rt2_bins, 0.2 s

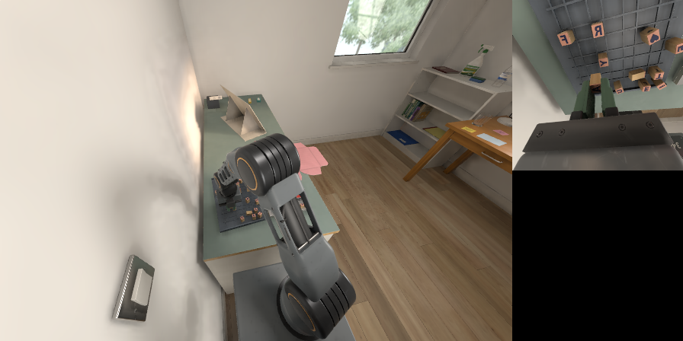R 456 178 83, 0 0 -100, 8 -100 0, 14. Base. Head -11 46. Camera 19 151 746, 68 -14 -72, -20 -98 0

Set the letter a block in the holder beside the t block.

0 124 82 129 128 127 64 231 128 128 128 128 128
